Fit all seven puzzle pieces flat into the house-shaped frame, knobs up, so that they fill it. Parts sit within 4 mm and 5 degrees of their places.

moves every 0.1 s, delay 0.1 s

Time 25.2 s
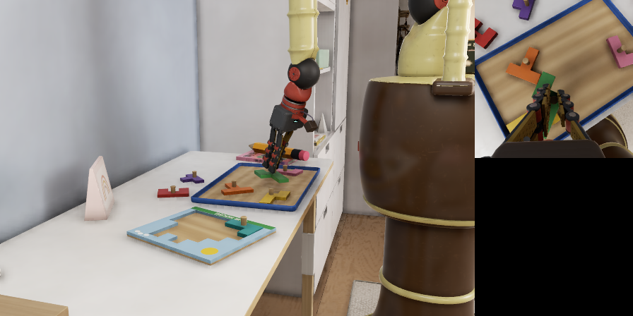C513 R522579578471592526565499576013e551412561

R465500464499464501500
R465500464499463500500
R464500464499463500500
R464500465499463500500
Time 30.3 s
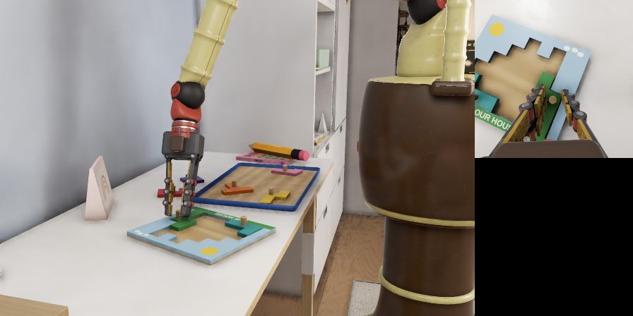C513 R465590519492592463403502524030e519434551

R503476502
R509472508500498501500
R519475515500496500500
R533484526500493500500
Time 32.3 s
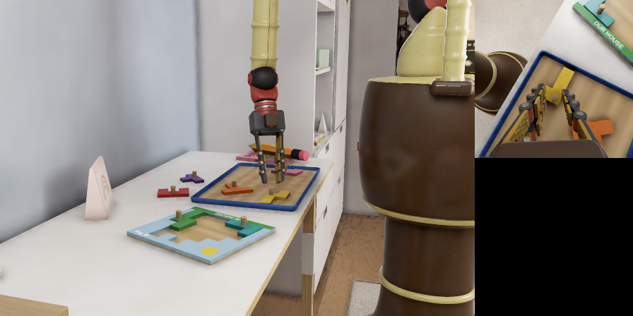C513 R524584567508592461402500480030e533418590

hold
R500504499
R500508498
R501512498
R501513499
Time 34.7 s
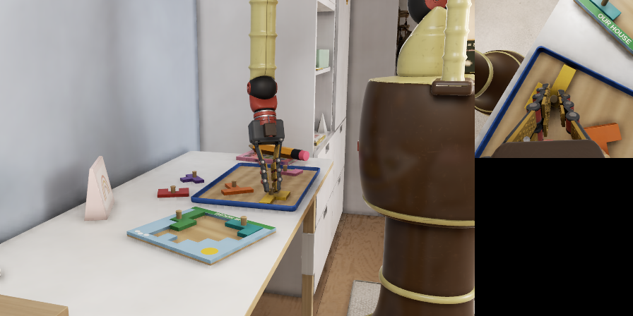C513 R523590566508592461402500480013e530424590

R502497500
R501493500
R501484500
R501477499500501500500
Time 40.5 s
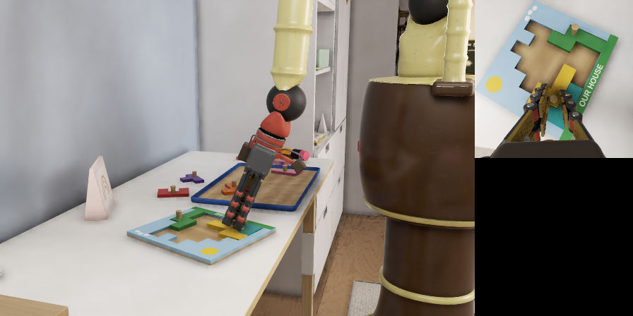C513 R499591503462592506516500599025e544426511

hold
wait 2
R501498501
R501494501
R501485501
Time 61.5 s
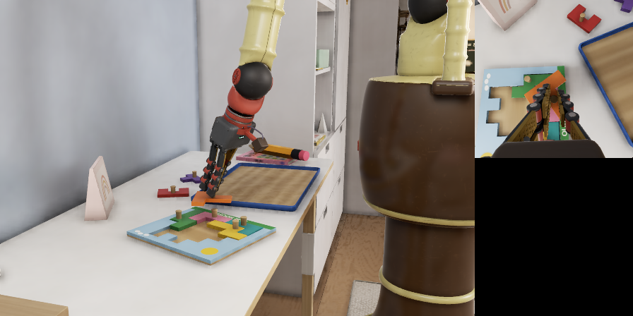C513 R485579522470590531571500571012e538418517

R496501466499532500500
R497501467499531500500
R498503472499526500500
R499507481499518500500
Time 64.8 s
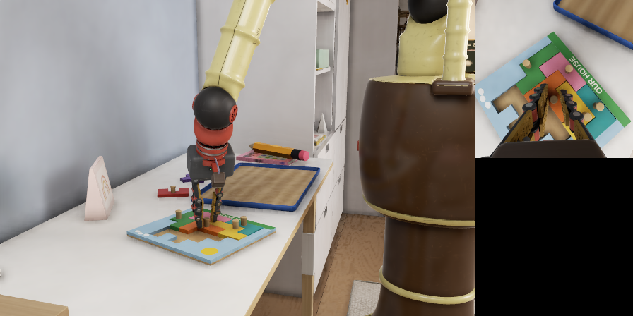C513 R483591507490591541596499527030e534437506

hold
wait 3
R501497500
R501493500
R501484501
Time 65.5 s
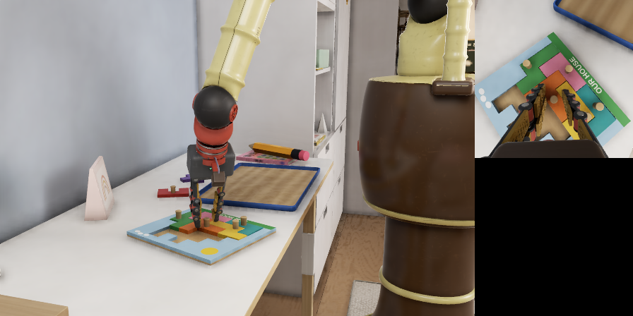C513 R482589507490591541596499527031e534436506

R501477504500499501500
R497473511501498501500
R493476522501497500500
R486485538501496500500
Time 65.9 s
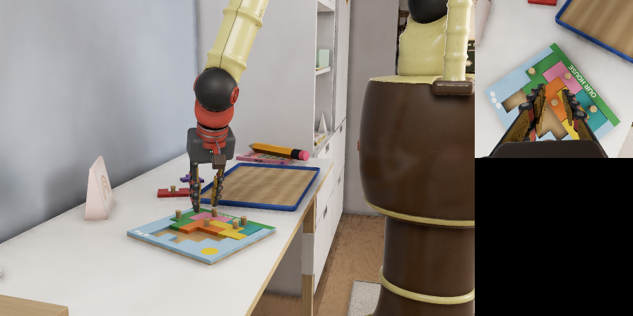C513 R481580511488590541596499529031e536427510

R480494552501494501500
R478499560501492501500
R477499562501492501500
R477499562501492501500
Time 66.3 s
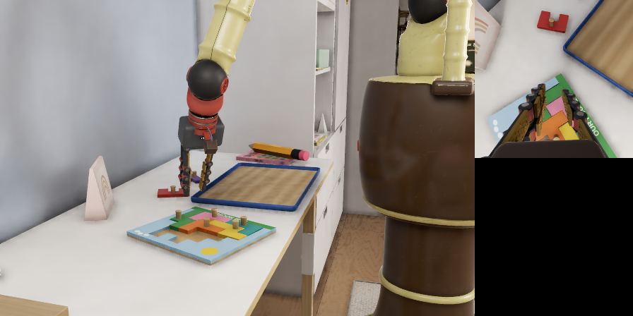C513 R472578533484590540592500538031e531424524

R477500563501492501500
R477500563501491501500
R477500562501491502500
R477503560502492502500
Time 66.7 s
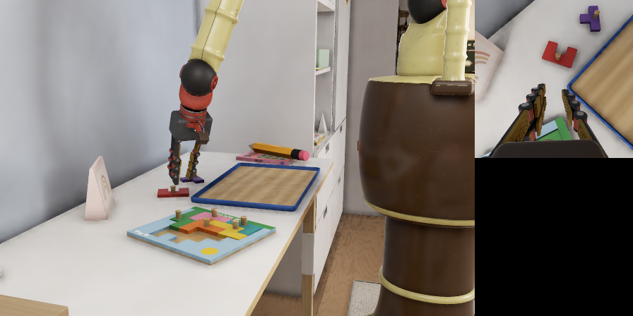C513 R462578558479590538587500549031e526424542

R479506556502493502500
R484512544501494501500
R489515530501496501500
R495514515501498501500
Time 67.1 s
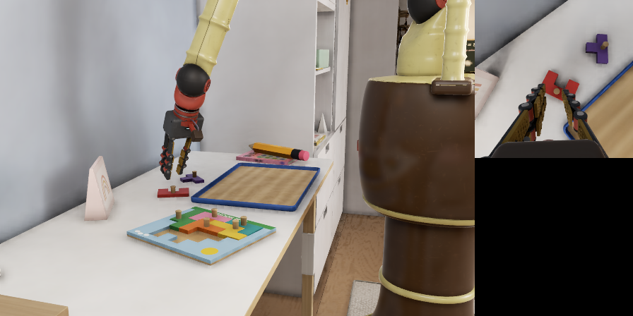C513 R455582577475589537583500556031e522428554

R499509505
R501504500
hold
hold
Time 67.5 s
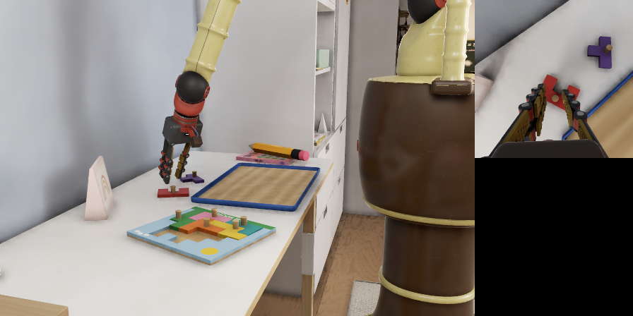C513 R454585578474589538583500556031e521430555

hold
R502505502
R503509502500500500500
R503513502
R501514502
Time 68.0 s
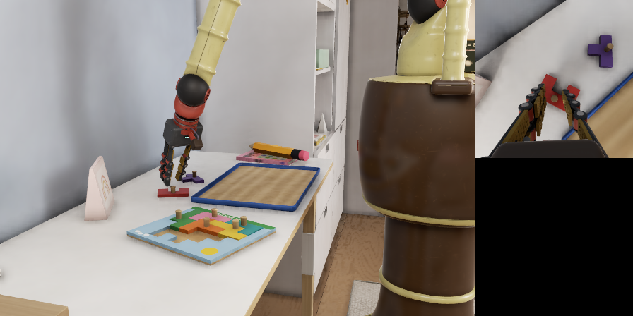C513 R454588578474589538583500556031e520433555

R502513501500500500500
R502511501
R502506500
hold
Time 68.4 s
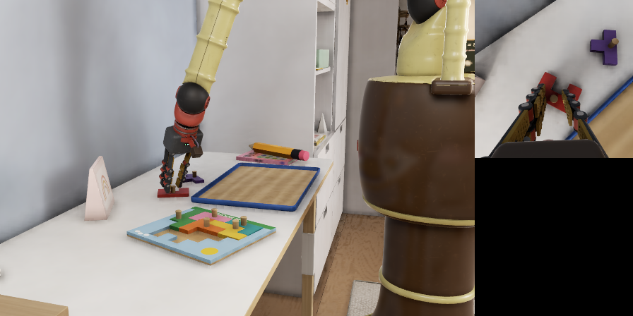C513 R455592579474589538583500556031e519437556

hold
R502500500500500500477
hold
hold
hold
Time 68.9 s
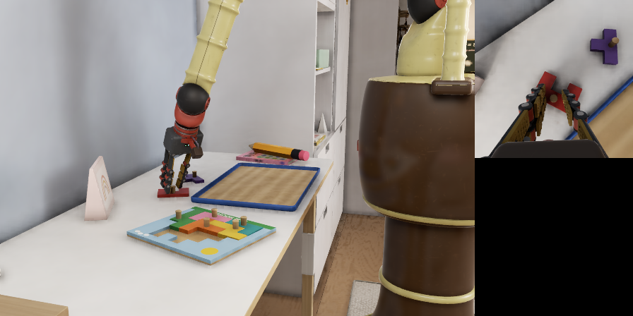C513 R455592578475589538583500556031e519437555

hold
hold
hold
hold
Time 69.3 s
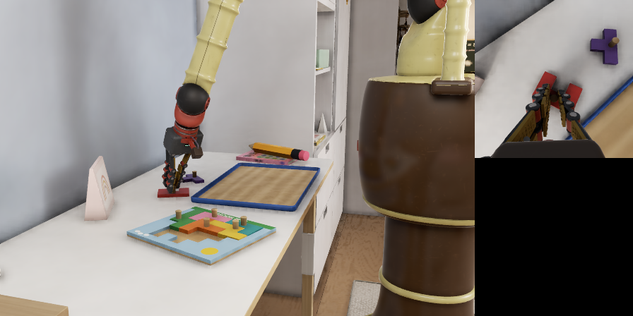C513 R455592578475589538583500556014e519437555

hold
hold
hold
R501498501
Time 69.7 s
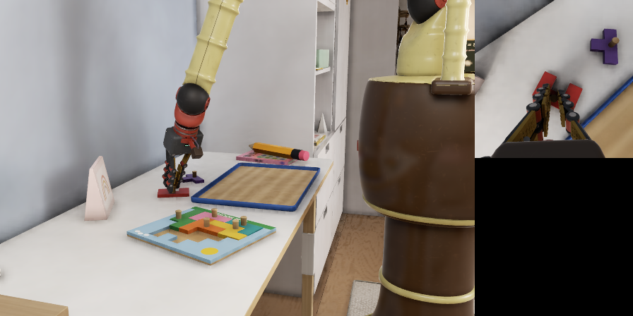C513 R455592578475589538583500556013e519437555

R501494501
R502484501
R503476499500499500500
R506473495500496500500
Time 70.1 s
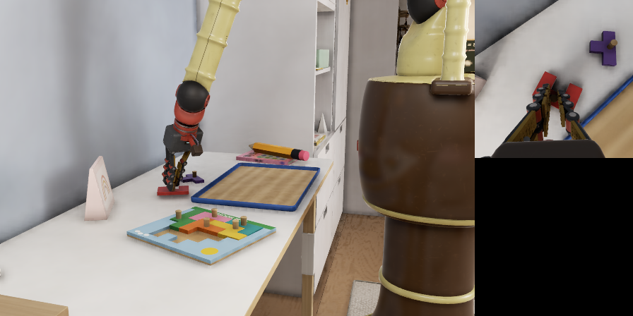C513 R455588579474589538583500556013e521431556

R511476490500491500500
R518483482500482500500
R525491475500474500500
R529498470500470500500
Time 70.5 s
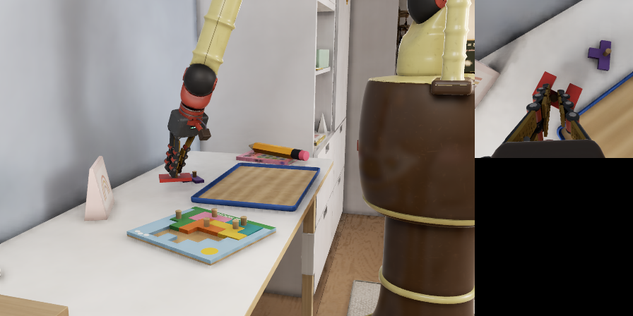C513 R459579573468589532571500570013e527422554

R529501468500470500500
R527502467500469499500e516493496
R525501466500468499500
R522501465500467500500
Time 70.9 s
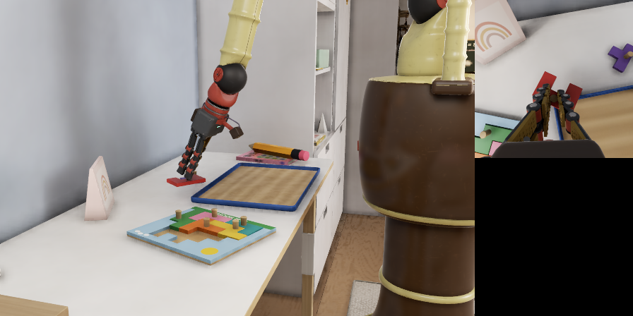C513 R470578560457589516535500594013e535418552

R519501464499466500500
R516501463499466499500e511500501
R511500463500467499500
R506500462500467500500
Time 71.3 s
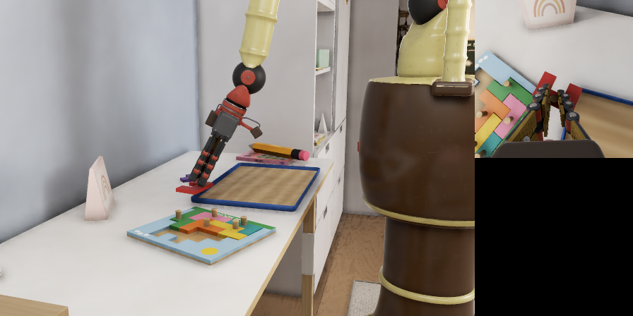C513 R477579545455589496489500599013e540418552

R501500460499466501500
R498500457499465500500
R494500456499464500500
R490501456499464500500
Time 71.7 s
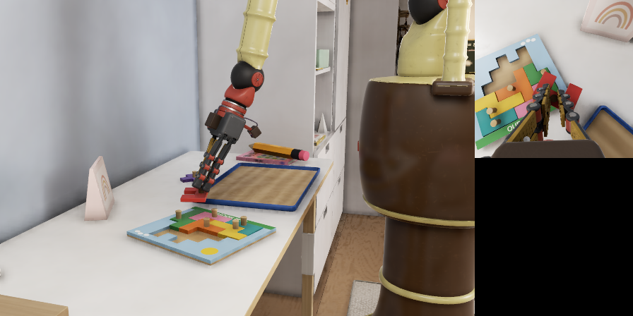C513 R478579528462589476445499584013e535418549

R488501457499465500500
R486500457499465500500
R485500459499467501500
R484500462499469501500
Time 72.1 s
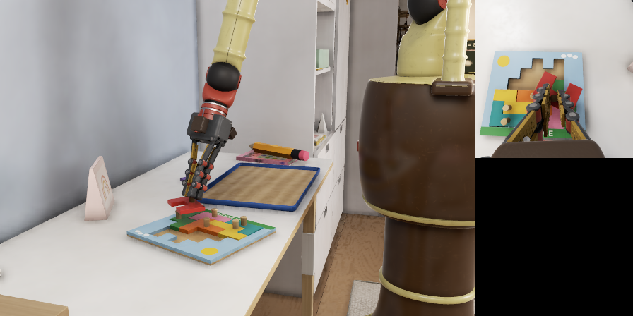C513 R472579510479589460412500548013e527422545

R487503470500476501500
R492508481500484500500
R497514491
R499518498499497501500
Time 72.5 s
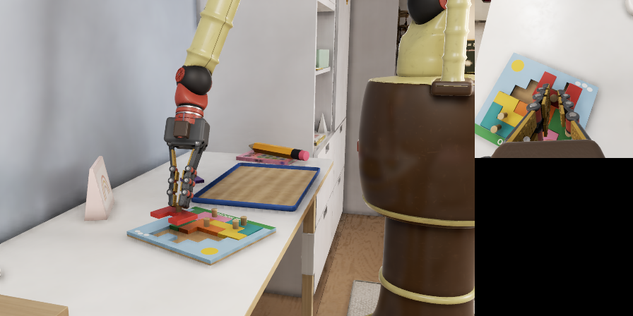C513 R468581500492589456402501520013e524429541

R500517500
R501512501
R501506500
hold
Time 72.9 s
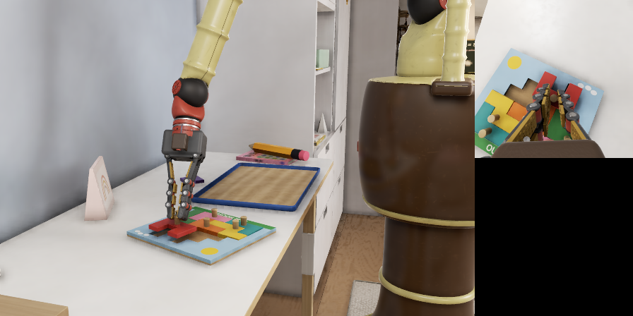C513 R467587499492589455402500519013e522433541

hold
hold
hold
R502502499500500499500
R502503499
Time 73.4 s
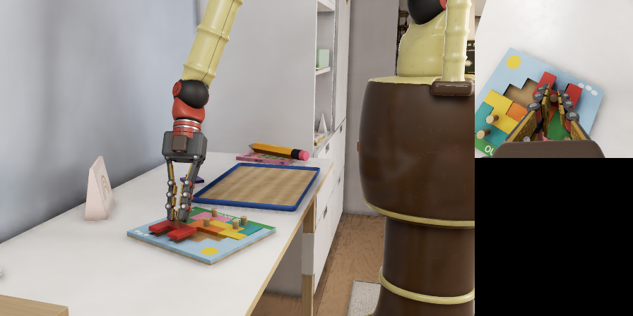C513 R467587499492589455402501519013e522433541

R502503499
R501503500
R502504501
R502504501
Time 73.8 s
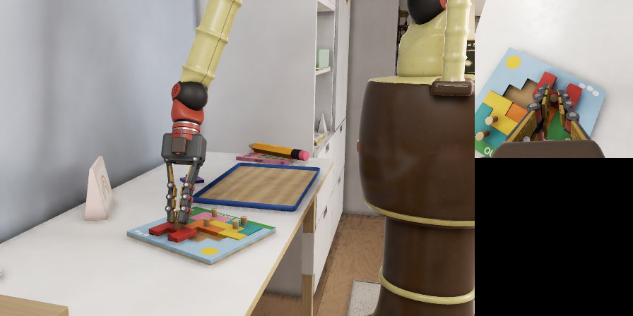C513 R467589499492589455402501519013e521435540

R502504501
R501504500
R501504500
hold
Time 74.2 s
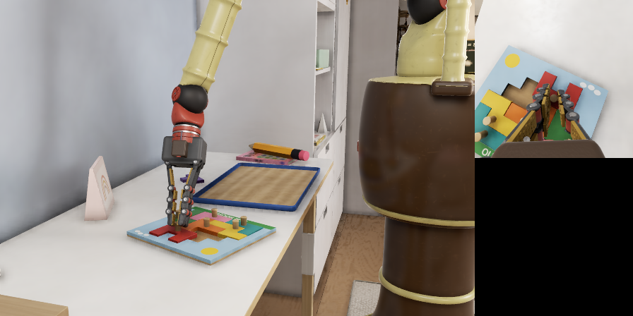C513 R467590499493589455402501519013e521436540

R501501500
hold
hold
R501501500500500500517
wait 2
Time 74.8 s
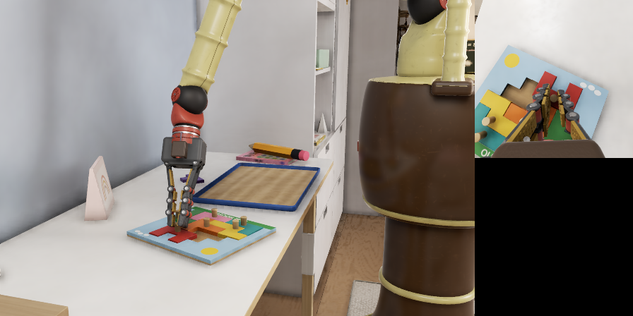C513 R467590499493589455402501519013e521436540

hold
hold
hold
hold
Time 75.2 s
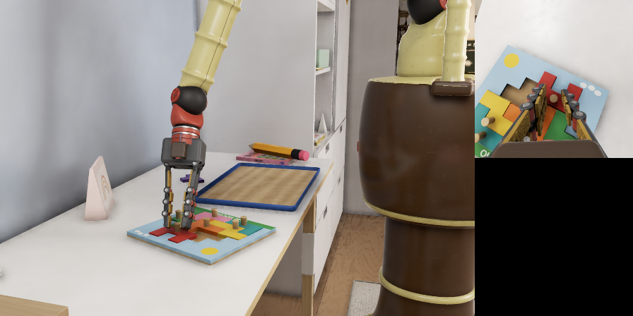C513 R467591499493589455402501519030e521436540

hold
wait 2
R501497501
R501492501
R501483501
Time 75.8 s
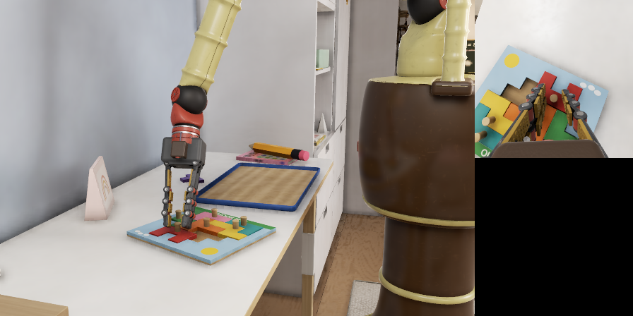C513 R467589499493589455402501519030e521435540

R502476503500501501500
R502474513500505501500
R502476527500508500500
R501485545499513499500
